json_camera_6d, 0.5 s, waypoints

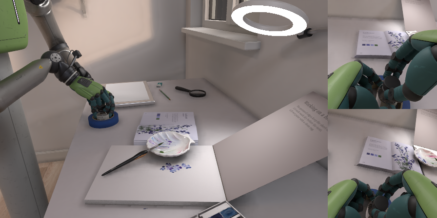R -233 -9 888, 14 75 64, 95 8 -31, 21, tips 17 30 124, 24 65 126, 5 66 125, -10 40 64, -22 40 58. L -230 22 910, 10 92 -39, -99 7 -8, 22, tips 18 -21 125, 15 -71 125, 7 -45 63, -10 -43 56, -22 -42 51. Camera 385, -3 -93 -37
{"right": {"position": [-0.233, -0.009, 0.888], "rotation": [0.282, -0.656, 0.701, 0.949, 0.081, -0.306], "gripper": 0.021, "thumb": [0.017, 0.030, 0.124], "index": [0.024, 0.065, 0.126], "middle": [0.005, 0.066, 0.125], "ring": [-0.010, 0.040, 0.064], "little": [-0.022, 0.040, 0.058]}, "left": {"position": [-0.230, 0.022, 0.910], "rotation": [0.048, -0.395, -0.917, -0.994, 0.073, -0.083], "gripper": 0.022, "thumb": [0.018, -0.021, 0.125], "index": [0.015, -0.071, 0.125], "middle": [0.007, -0.045, 0.063], "ring": [-0.010, -0.043, 0.056], "little": [-0.022, -0.042, 0.051]}}

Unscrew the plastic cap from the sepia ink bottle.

{"right": {"position": [-0.233, -0.010, 0.888], "rotation": [0.196, -0.668, 0.718, 0.974, 0.048, -0.221], "gripper": 0.005, "thumb": [0.019, 0.067, 0.106], "index": [0.020, 0.042, 0.117], "middle": [0.005, 0.047, 0.117], "ring": [-0.010, 0.040, 0.059], "little": [-0.021, 0.040, 0.054]}, "left": {"position": [-0.231, 0.024, 0.911], "rotation": [0.051, -0.394, -0.918, -0.994, 0.069, -0.084], "gripper": 0.007, "thumb": [0.019, -0.062, 0.108], "index": [0.021, -0.033, 0.109], "middle": [0.007, -0.045, 0.063], "ring": [-0.010, -0.042, 0.056], "little": [-0.021, -0.041, 0.051]}}
